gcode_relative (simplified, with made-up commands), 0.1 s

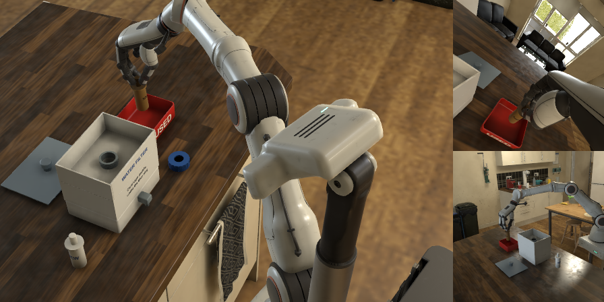R 769 -277 173, 5 1 -100, 97 24 6, 1, tips 21 57 175, 34 80 177, 7 78 176, -14 61 79, -31 59 72. Base. Camera -265 636 1279, 44 -55 -71, -78 -63 0

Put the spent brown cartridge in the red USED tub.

G91 G1 X0.0 Y0.4 Z-12.5 A0.0 B0.0 C0.0 S0.0
